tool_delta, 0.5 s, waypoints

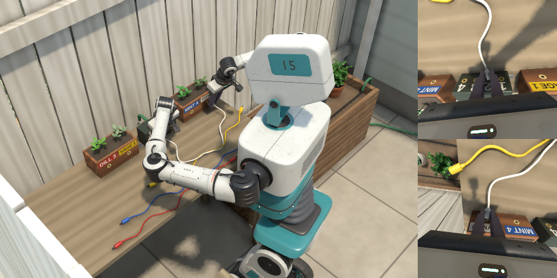R -10 1464 1659, -26 94 20, -71 -5 -70, 14. L -223 1464 1455, -15 94 31, -71 11 -69, 14. Base. Camera 1511, -1 71 70, 100 2 0

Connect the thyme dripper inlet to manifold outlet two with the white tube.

R473499507499494500486 L475500506500493500486 B500500500
